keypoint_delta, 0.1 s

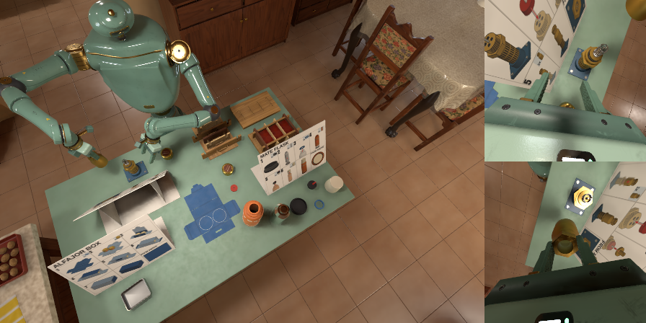R -696 1022 466, 1 100 1, 92 0 -39, 42. L -471 1108 501, -41 84 -35, -66 -1 75, 62. Base. Camera 1303, 2 92 40, 100 -2 0

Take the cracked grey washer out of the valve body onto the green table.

R446498487510499498489499499 L449495494496499512485499503 B500500500
